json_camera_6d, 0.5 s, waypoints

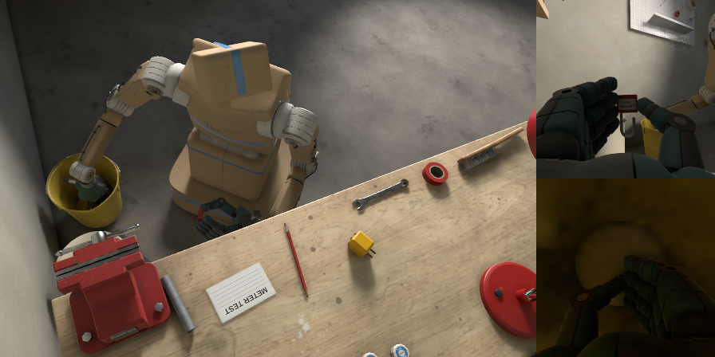R -783 105 1748, -14 50 86, 19 -83 52, 0, tips 0 -13 179, 43 7 183, 14 7 183, -14 7 183, -43 7 183. L -214 134 1307, -87 -23 -44, -3 -87 50, 32, tips 0 34 180, 43 -25 183, 14 -25 183, -14 -25 183, -43 -25 183. Camera 1707, 13 -50 -86
{"right": {"position": [-0.783, 0.105, 1.748], "rotation": [-0.972, -0.233, -0.021, 0.189, -0.834, 0.518], "gripper": 0.000, "thumb": [0.000, -0.013, 0.179], "index": [0.043, 0.007, 0.183], "middle": [0.014, 0.007, 0.183], "ring": [-0.014, 0.007, 0.183], "little": [-0.043, 0.007, 0.183]}, "left": {"position": [-0.214, 0.134, 1.307], "rotation": [0.493, -0.444, -0.748, -0.026, -0.867, 0.498], "gripper": 0.032, "thumb": [0.000, 0.034, 0.180], "index": [0.043, -0.025, 0.183], "middle": [0.014, -0.025, 0.183], "ring": [-0.014, -0.025, 0.183], "little": [-0.043, -0.025, 0.183]}}

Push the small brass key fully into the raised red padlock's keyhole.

{"right": {"position": [-0.778, 0.096, 1.730], "rotation": [-0.985, -0.159, -0.060, 0.106, -0.851, 0.514], "gripper": 0.000, "thumb": [0.000, 0.011, 0.166], "index": [0.043, -0.004, 0.178], "middle": [0.014, -0.004, 0.178], "ring": [-0.014, -0.004, 0.178], "little": [-0.043, -0.004, 0.178]}, "left": {"position": [-0.214, 0.134, 1.307], "rotation": [0.494, -0.443, -0.748, -0.026, -0.867, 0.497], "gripper": 0.017, "thumb": [0.000, 0.010, 0.173], "index": [0.043, -0.014, 0.180], "middle": [0.014, -0.012, 0.178], "ring": [-0.014, -0.011, 0.178], "little": [-0.043, -0.013, 0.180]}}
